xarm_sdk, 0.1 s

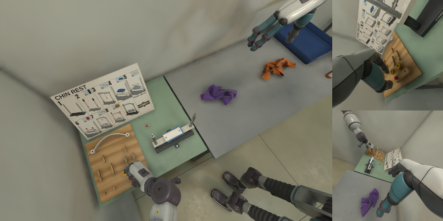R 513 -308 435, 0 0 -100, 59 81 0, 119, tips 21 -14 152, 30 130 154, 6 130 155. L 629 396 61, 21 54 -81, -96 26 -8, 14, tips 21 -34 153, 23 -82 155, 9 -54 93. Base. Camera 501 276 837, 28 -29 -91, -75 -66 -2
right.set_servo_cartesian([513.3, -307.6, 435.5, -179.8, -0.2, 143.9])
right.set_gripper_position(850)
right.move_thumb(21.4, -13.6, 151.9)
right.move_index(29.9, 129.6, 153.6)
right.move_middle(5.8, 130.3, 154.5)
left.set_servo_cartesian([628.8, 396.3, 61.1, -174.5, 35.3, -101.7])
left.set_gripper_position(101)
left.move_thumb(21.0, -33.8, 152.9)
left.move_index(23.0, -82.4, 154.9)
left.move_middle(8.8, -54.4, 93.2)
base.move(0.0, 0.0, 0.0)

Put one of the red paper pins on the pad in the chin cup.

right.set_servo_cartesian([513.5, -307.6, 435.3, -179.8, -0.2, 143.9])
right.move_thumb(21.2, -13.5, 151.9)
right.move_index(30.0, 129.5, 153.6)
right.move_middle(5.7, 130.2, 154.5)
left.set_servo_cartesian([627.6, 394.1, 40.5, -173.8, 35.2, -101.3])
left.set_gripper_position(74)
left.move_thumb(21.1, -35.6, 153.4)
left.move_index(23.0, -79.9, 154.9)
left.move_middle(8.8, -54.4, 92.7)
base.move(-0.1, -0.1, 0.0)
